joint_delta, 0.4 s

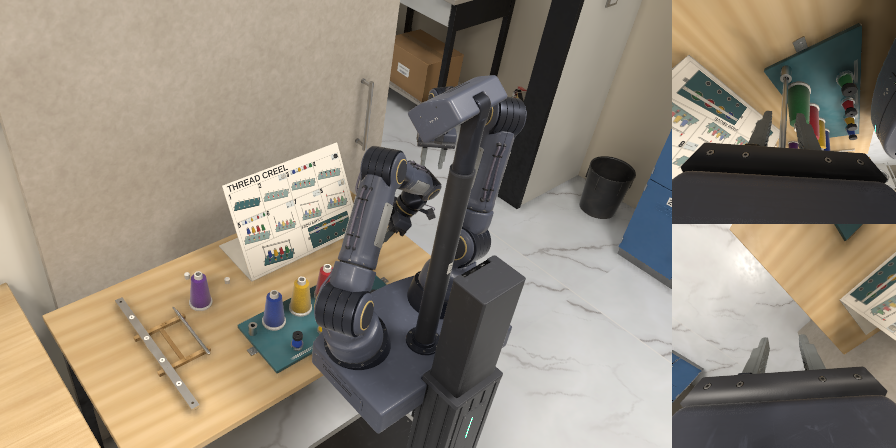R joints -10 10 -36 96 -14 68 19, 388 -411 281, 0 0 -100, 64 77 0, 43. L joints -64 64 2 83 -35 75 143, 320 -151 158, 27 42 -86, -84 54 0, 34. Torso joints 574. Base. Camera -703 925 1436, 57 -51 -64, -62 -78 7

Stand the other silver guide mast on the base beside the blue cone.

R500500500501500499500500 L520449540491518520466500 B500500500
